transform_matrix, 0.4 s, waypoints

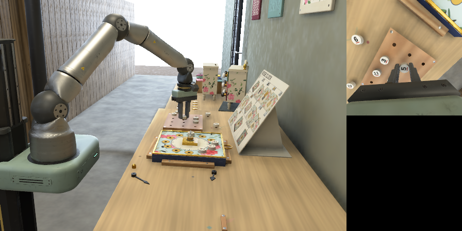R 449 442 57, 0 0 -100, -77 -63 0, 25. Base. Camera 519 -937 453, -8 96 -28, 100 9 3
matrix: 0.634 -0.774 0.003 0.449 -0.774 -0.634 0.001 0.442 0.002 -0.003 -1.000 0.057; gripper: 0.025
base: 0.000 0.000 0.000

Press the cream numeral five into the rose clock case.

matrix: 0.432 -0.902 0.002 0.430 -0.902 -0.432 -0.002 0.283 0.002 -0.001 -1.000 0.076; gripper: 0.000
